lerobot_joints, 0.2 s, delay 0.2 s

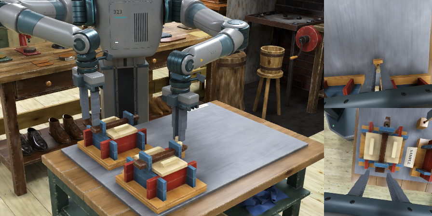R joints 104 39 -109 95 -80 79 -60, 644 -233 158, 0 0 -100, 91 41 0, 56. L joints 87 15 -93 73 87 -85 -4, 704 54 89, 0 0 -100, 88 48 0, 14. Torso joints 712. Base. Camera 1963 -327 740, -89 23 -38, 24 97 1
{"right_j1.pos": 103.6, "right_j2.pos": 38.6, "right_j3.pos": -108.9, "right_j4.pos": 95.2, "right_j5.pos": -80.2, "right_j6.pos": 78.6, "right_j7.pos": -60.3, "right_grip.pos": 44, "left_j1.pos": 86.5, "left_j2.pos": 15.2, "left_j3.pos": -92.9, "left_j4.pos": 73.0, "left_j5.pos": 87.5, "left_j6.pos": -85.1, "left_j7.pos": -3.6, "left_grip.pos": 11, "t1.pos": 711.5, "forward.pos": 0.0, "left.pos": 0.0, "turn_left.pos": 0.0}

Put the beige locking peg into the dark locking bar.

{"right_j1.pos": 106.9, "right_j2.pos": 43.9, "right_j3.pos": -109.3, "right_j4.pos": 94.2, "right_j5.pos": -78.3, "right_j6.pos": 81.6, "right_j7.pos": -66.6, "right_grip.pos": 44, "left_j1.pos": 90.1, "left_j2.pos": 13.1, "left_j3.pos": -90.6, "left_j4.pos": 80.9, "left_j5.pos": 90.2, "left_j6.pos": -89.3, "left_j7.pos": 4.9, "left_grip.pos": 0, "t1.pos": 711.8, "forward.pos": 0.2, "left.pos": 0.1, "turn_left.pos": 0.0}
